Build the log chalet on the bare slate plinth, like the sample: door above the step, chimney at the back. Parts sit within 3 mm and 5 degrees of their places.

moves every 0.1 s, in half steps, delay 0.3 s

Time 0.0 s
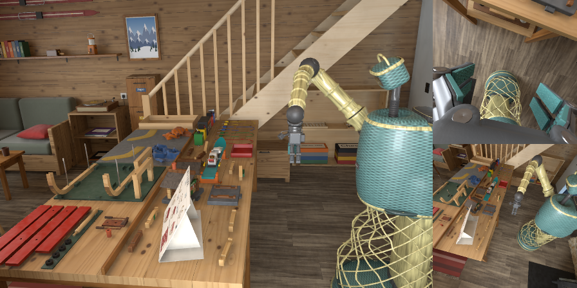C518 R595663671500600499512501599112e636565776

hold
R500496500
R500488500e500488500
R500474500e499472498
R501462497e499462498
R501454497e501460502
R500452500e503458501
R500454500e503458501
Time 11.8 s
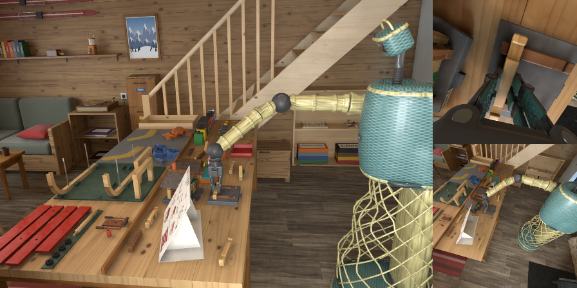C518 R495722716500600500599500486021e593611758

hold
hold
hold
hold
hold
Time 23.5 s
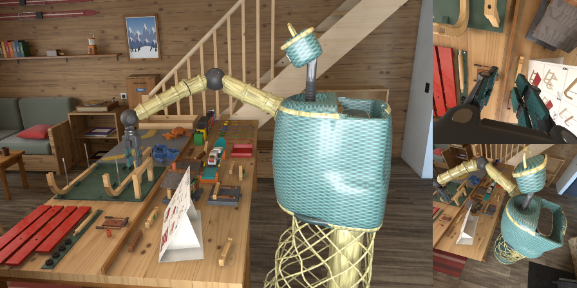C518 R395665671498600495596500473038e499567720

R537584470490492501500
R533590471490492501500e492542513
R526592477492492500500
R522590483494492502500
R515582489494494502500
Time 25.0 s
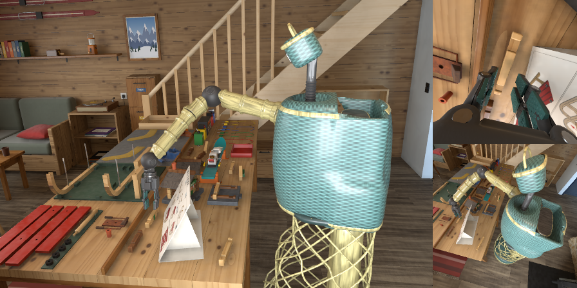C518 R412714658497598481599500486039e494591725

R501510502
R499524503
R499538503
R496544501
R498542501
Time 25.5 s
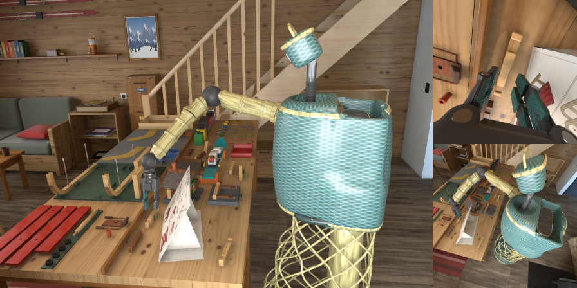C518 R412716658497598481599500486038e494591725

R500534500
R500522500
R502514499e496506495
R500506500e499498496
Re499498498
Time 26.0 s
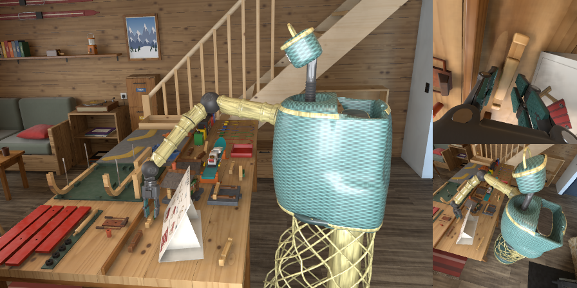C518 R411727658497598481599500486038e492600723

hold
R502500499500500500475
hold
hold
R499498498
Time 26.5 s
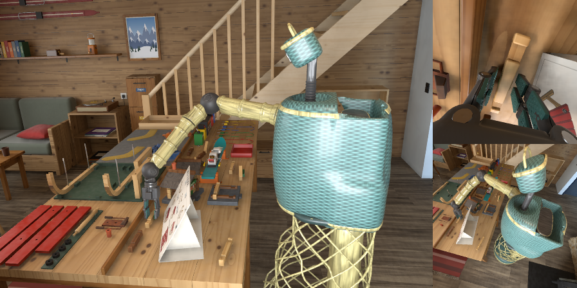C518 R411728658497598481599500486034e491600723

hold
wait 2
R500482500
R501464502
R499440511
R501422523
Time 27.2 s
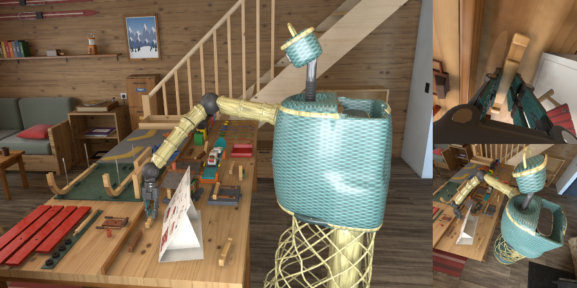C518 R411728658497598481599500486021e492599723

R502408533e529442531
R508408537e534440534
R511406541e537446539
R516408545499500498500e542446541
R522410550
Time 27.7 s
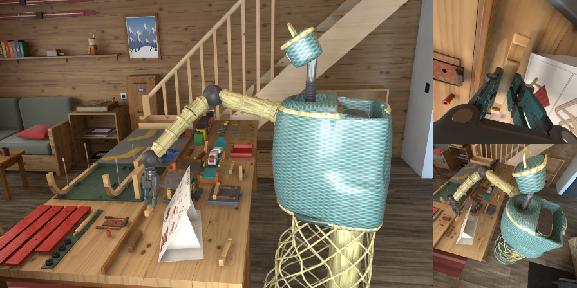C518 R411711663497598481599501486021e496589728

R526414555
R532418557
R539424559
R547432563e566456549
R556442564
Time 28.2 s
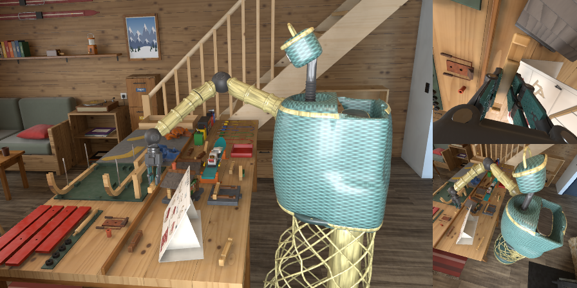C518 R416685676497598481599500486021e509573740

R565452566
R571462566
R579476563
R584488560
R587502557e581490550
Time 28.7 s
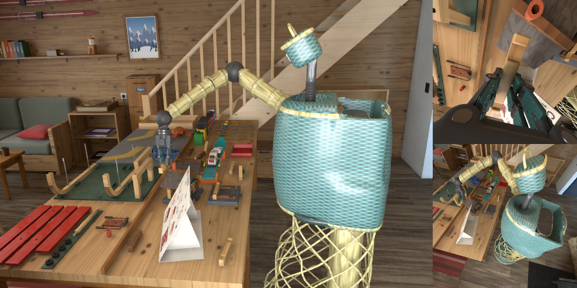C518 R433667694497598481599501486021e533561759

R590512552e579496546
R592522545
R592532540
R592540532
R590546526501500497500
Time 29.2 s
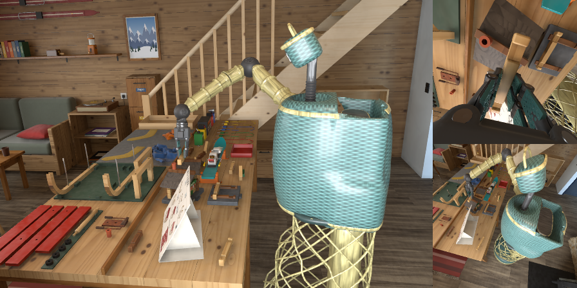C518 R456666709497598480599501486021e556560773

R588548521
R589554516
R587558510
R586560507
R582564502
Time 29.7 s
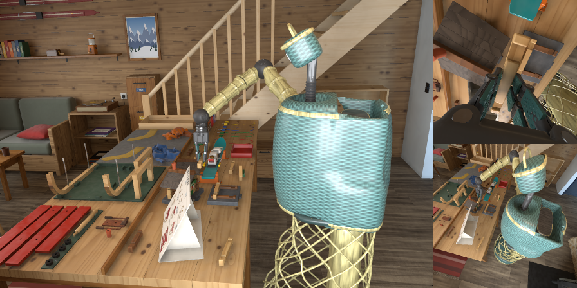C518 R481678717497598481599500486021e575567783

R580564496
R579566490
R575566485
R565562482
R551556482
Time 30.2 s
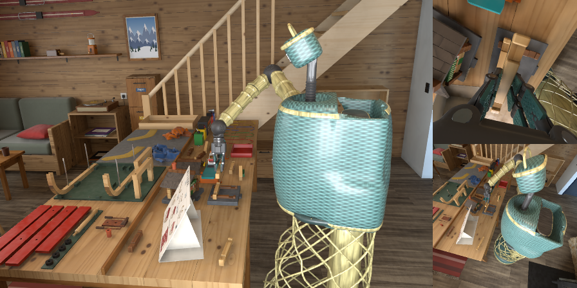C518 R504696717497598481599500486021e587576790

R529546487
R511538495
R501524497
R497514499
hold
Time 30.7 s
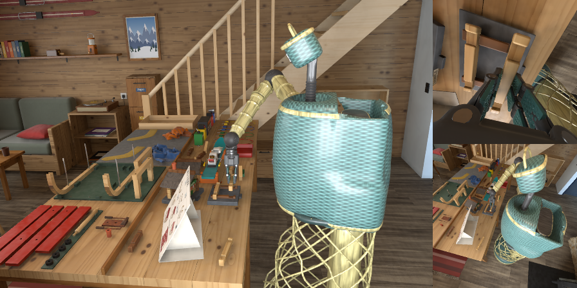C518 R518711713498598481599500486021e586582791

R500500500
hold
hold
hold
hold
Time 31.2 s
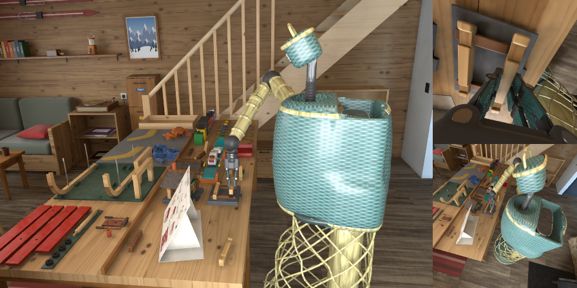C518 R518714713498598481599500486021e584583791

hold
R499498498
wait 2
R498500494
R497502490
R499508490
R499514490
R500516494
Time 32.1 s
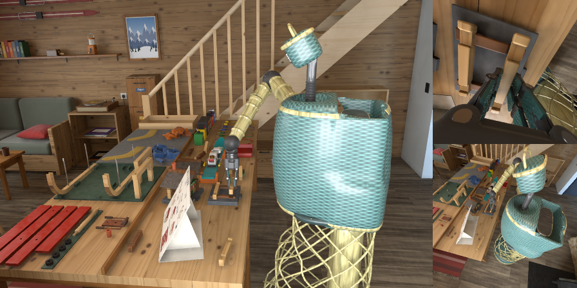C518 R518714712498598481599500486021e583583791

R499514498
R499516498
R499516498
R499514498
R502510499
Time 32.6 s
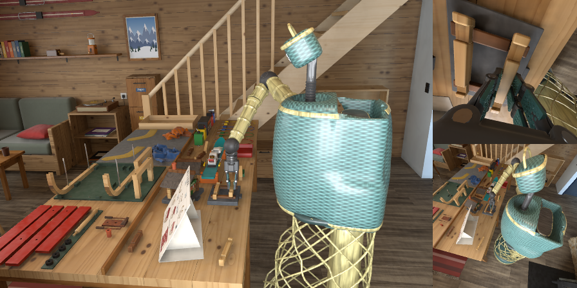C518 R517718711498598481599500486021e579584790

R502510499
R501510497
hold
hold
hold
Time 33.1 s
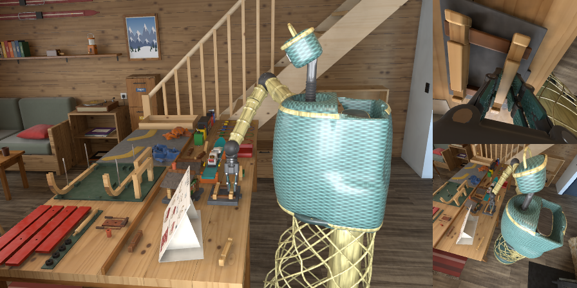C518 R517721711498598481599500486021e577585790

R499496498
hold
R500498500
R500500500
R500502500
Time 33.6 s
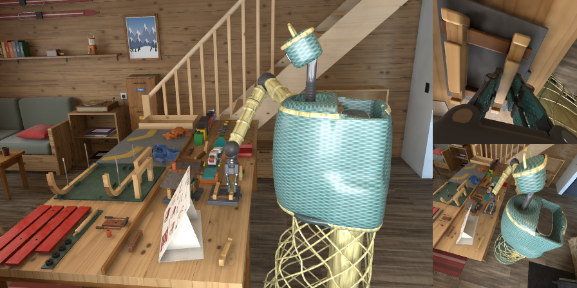C518 R517722711498598481599500486021e577585790

hold
R499500498
hold
hold
R500500500500500500530
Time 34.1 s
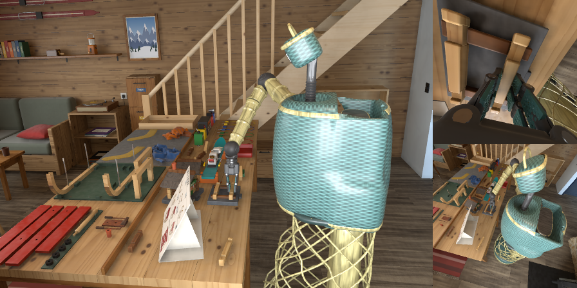C518 R517722711498598481599500486021e577585790

hold
hold
hold
hold
hold
R499484498
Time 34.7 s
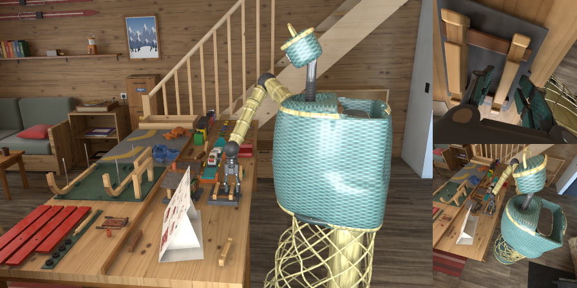C518 R517722711498598481599500486052e577586790

R498466501
R494448514500496500500
R486440536502490499500
R470448564504478499500e548482506
R456462587506464498500
R445474599506456500500
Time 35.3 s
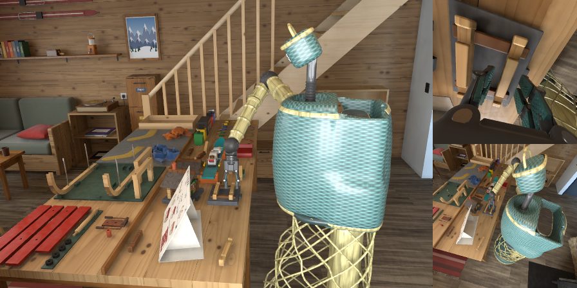C518 R517715713498598481599500487052e582582790

R437480599506450500500
R431486595508446500500
R426490590509446501500
R418494586509444503500
R414496579508442504500
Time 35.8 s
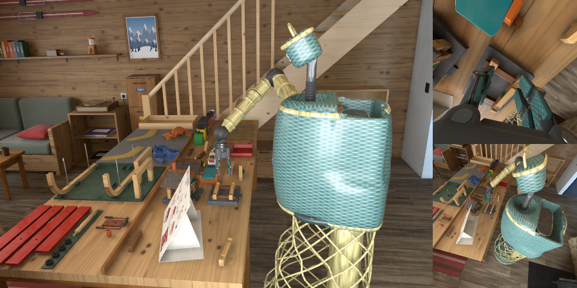C518 R504705736503599485598500522052e589579791

R408500573508442506500
R402502568508444506500
R398504561506446506500
R395508554504448507500
R395514546504454507500
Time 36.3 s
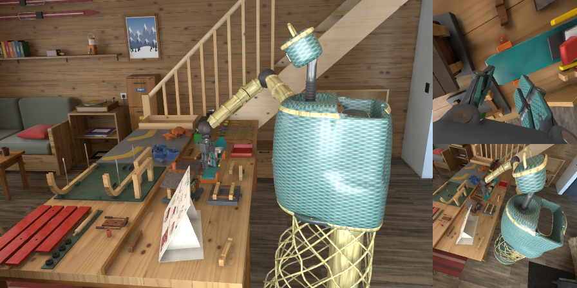C518 R482704760505600494573501569052e575580788

R399518538504460507500
R412522527504472505500
R430524518503482503500
R457530509
R480532502501498504500
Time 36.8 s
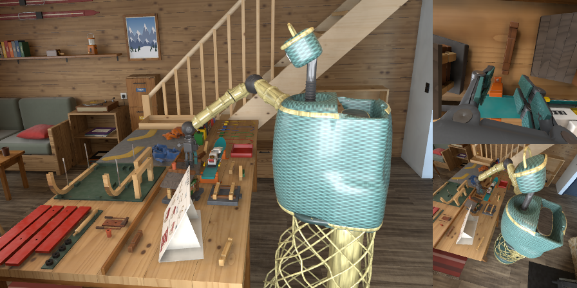C518 R452707776502600499532501595052e551589782

R496524499
R499512498
hold
hold
hold
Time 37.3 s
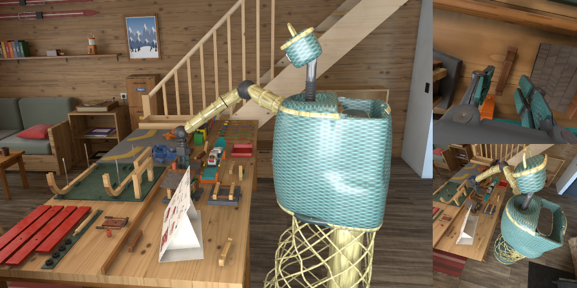C518 R444714778500600499526501596052e545594780

R500500500
hold
hold
R499510498
R499524498
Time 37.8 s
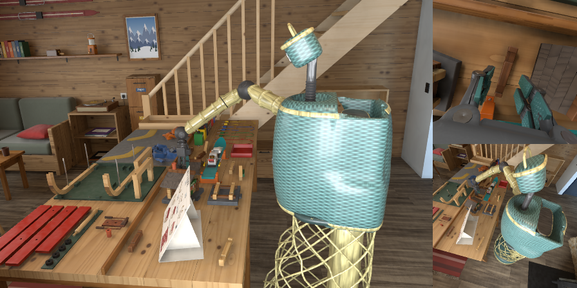C518 R444715778500600500527500596052e545594780

R498538501
R496546501
R499544498
R499534498
R501522497e492508496
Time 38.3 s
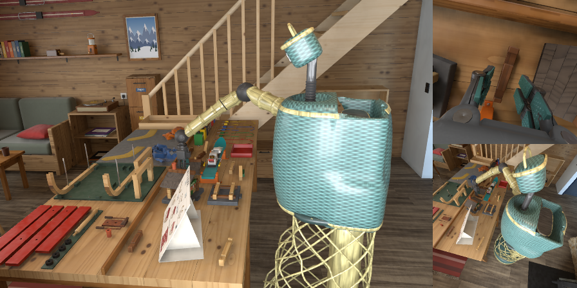C518 R443721778500600500527500596051e544597779

R501514497e490502495
Re497502499
hold
hold
R500500500500500500462
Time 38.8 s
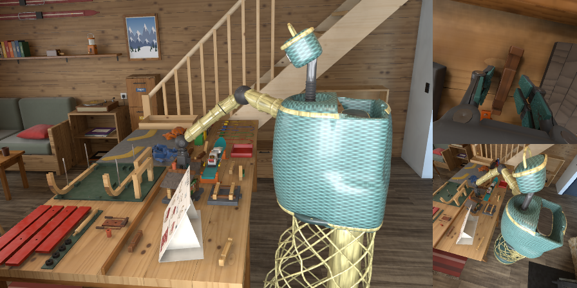C518 R443729778500600500527500596052e540602778

hold
hold
hold
hold
hold
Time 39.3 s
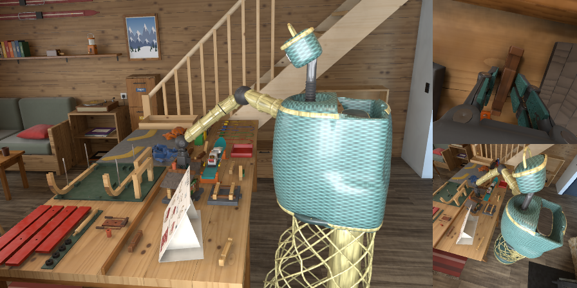C518 R443729778500600500527500596026e540602778

hold
R499498498500500500490
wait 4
R502482499
R501460497
R498436488
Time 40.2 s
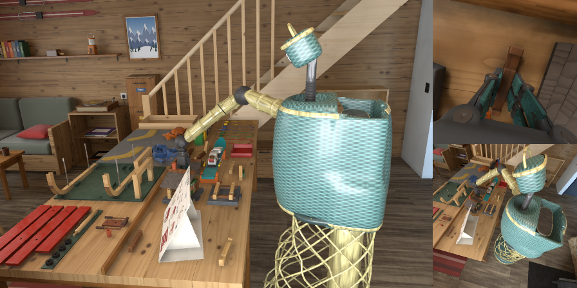C518 R443729778500600500527500596021e540602778

R497420476
R510410465500498500500
R530412461499496498500e538438507
R554424458499494498500e552442513
R574440454499492498500
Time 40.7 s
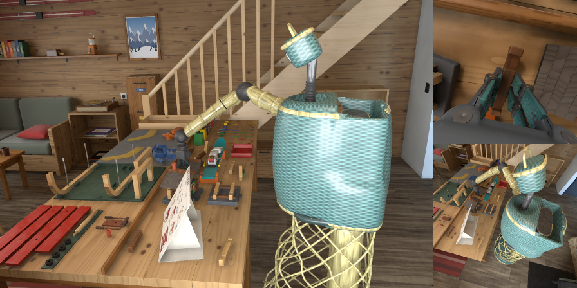C518 R443716776499600500527501596021e544595779

R586460454499492498500
R593476456499492498500
R597488455499492498500
R596498453499492498500
R596506451499494498500
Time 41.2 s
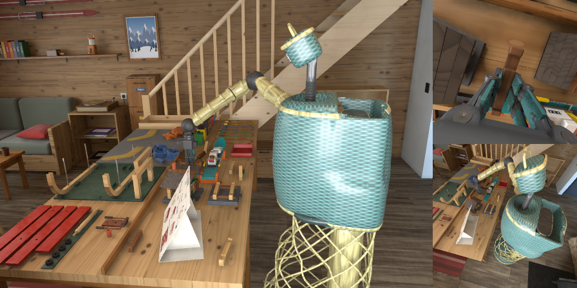C518 R461697763499600500520500598021e565580785

R595512449499496498500
R591516444
R590522438
R582526434
R573526431
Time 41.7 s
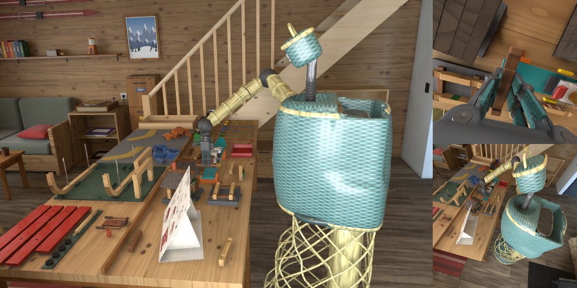C518 R487698749499600500514500599021e583580790

R558526430
R541526437
R523532459
R508534485
R501526497
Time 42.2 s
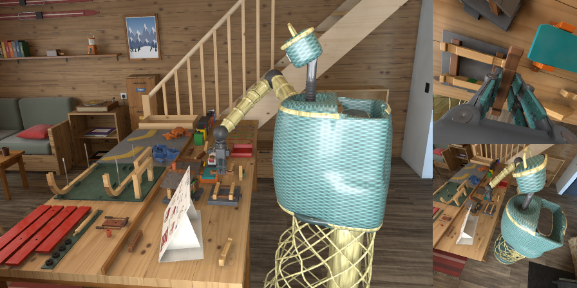C518 R506705731499600500514500599021e585581791

R502514499
R499504498
R499500498
hold
hold
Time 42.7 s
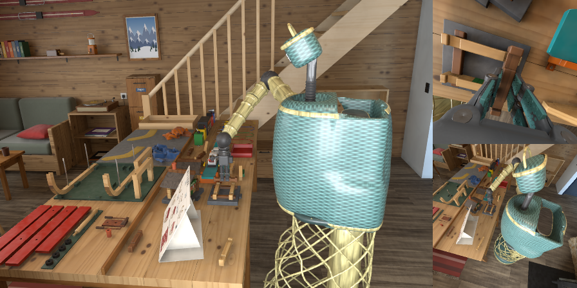C518 R508711728500600500514500599021e581583791

R500506500
R497510499500498500500
R497514499
R500518500
R500518500
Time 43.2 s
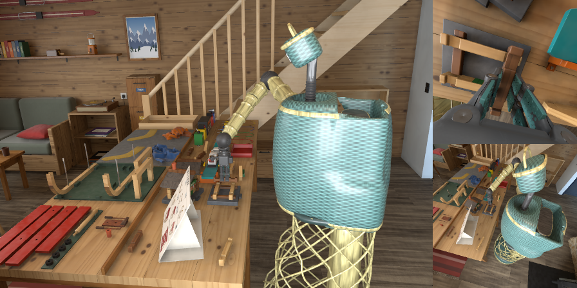C518 R508713727500600500514500599021e580583790

R499516498
R499514498
R499510498
R500506500
R502506499
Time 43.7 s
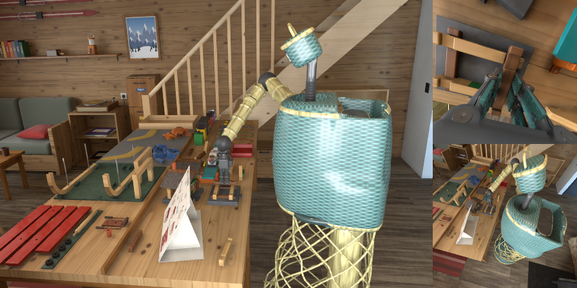C518 R508717727500600500514500599021e577585790

hold
hold
R499502498500500500531
hold
hold
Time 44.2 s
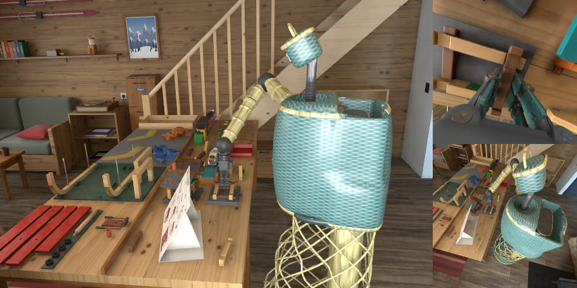C518 R508719728500600500514500599021e576585790

hold
hold
hold
R500482500e513498502
R497460499e524488503
R486438494e518474498
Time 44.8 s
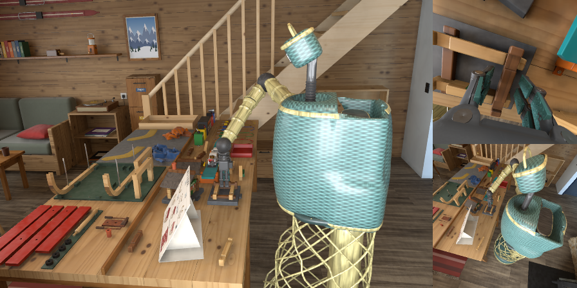C518 R508719727500600500514500599052e576586790

R471424488500500500486e506464492
R453416483500504500500e488456483
R442414481500508500500e476456478
R434418477500514500500e462454472
R430422472499520498500e455454470
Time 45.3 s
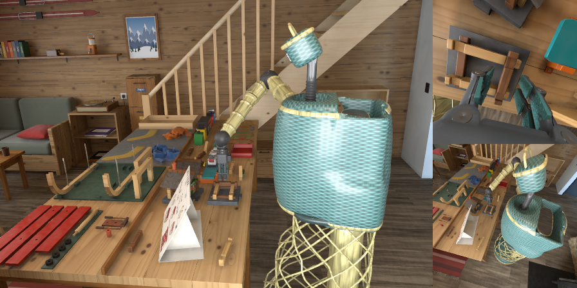C518 R503704726499600499514501599043e579578789

R425428467500524500500
R420434464500526500500
R417442461500528500500
R415452455500530500500
R413462450501530502500
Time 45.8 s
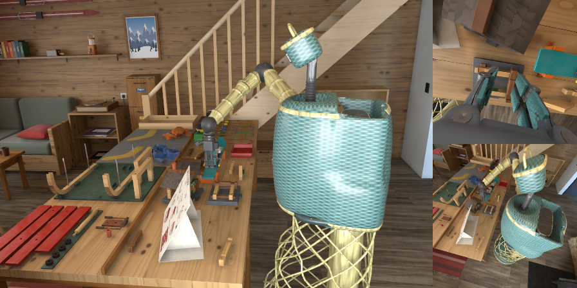C518 R484683719500600500531500595038e566565780

R412472448501532502500
R413484441499532503500
R413496437499532503500
R416506434501534502500
R420514431501534502500
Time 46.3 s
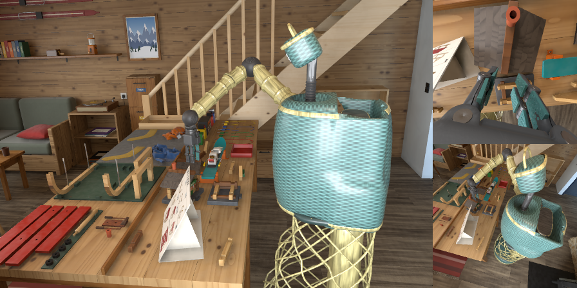C518 R460672707501600500558500582038e544558765

R424520425501534502500e418504425
R428528424499534503500e419508423
R434532422499534503500
R438536421501536502500
R441542418501536502500
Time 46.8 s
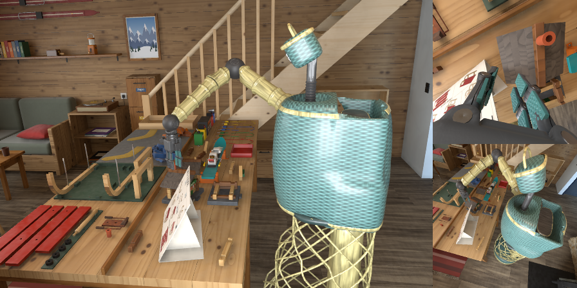C518 R437675687501600500581499559038e520559744

R445542417499534503500
R450542415499532503500e443526417
R454544414501532502500e445526412
R457544411501530502500e448532414
R461544409499528503500e453536418
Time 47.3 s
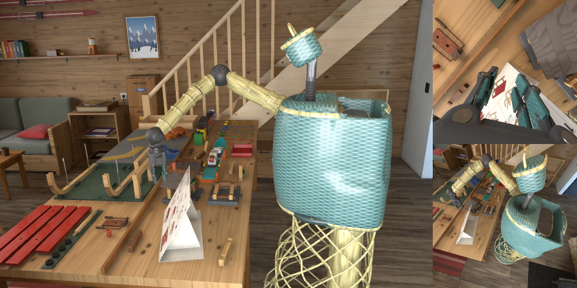C518 R422684668501600500595499532038e504565727

R463544409499528503500e459536416
R468544410501528502500e462538413
R471542406501524502500e467538414
R474540403501522502500e471540415
R476536405499516503500e472546419
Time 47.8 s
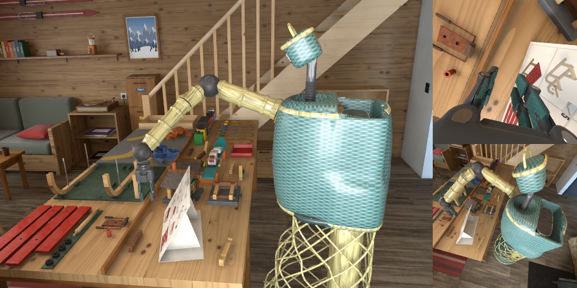C518 R409697640501600500600499501038e488576698

R479536406499508503500e477548421
R485532412e484542428
R489528424e489536437
R493526450
R498526473
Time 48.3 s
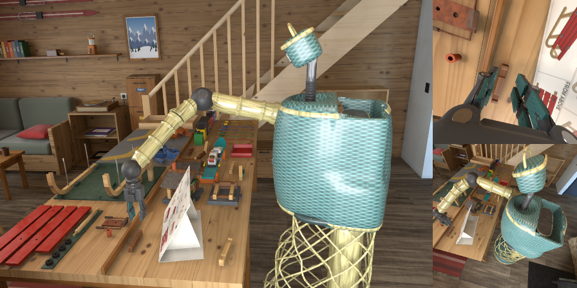C518 R402707616501600500599499486038e482587679

R500520492
R498510501
R501504502
hold
hold
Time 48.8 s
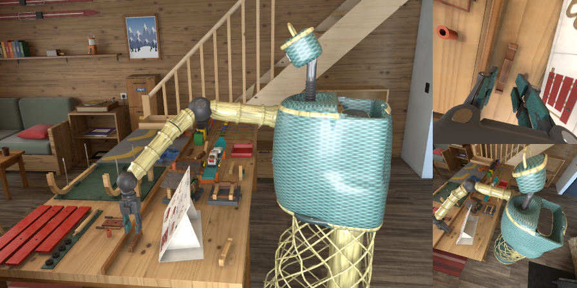C518 R400714604500600500599500486038e480595668

R500500500
hold
R500500500
hold
hold
R501500502
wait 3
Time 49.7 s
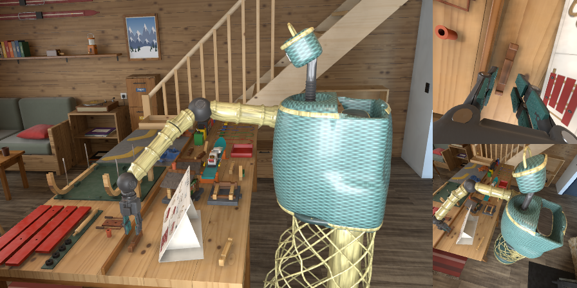C518 R400715604500600500599500486038e480595668

R501512504
R502524506
R502538508
R501544510
R502544506
R503538501
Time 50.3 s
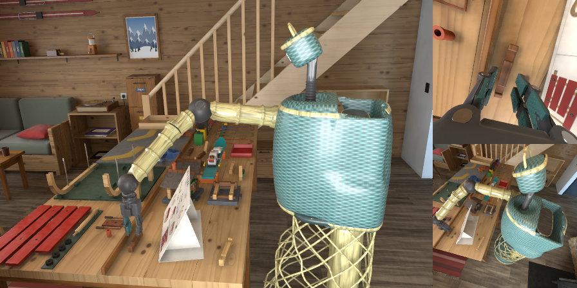C518 R400717605500600500599500486038e479597669

R499524498
R500514500
R500506500
hold
hold
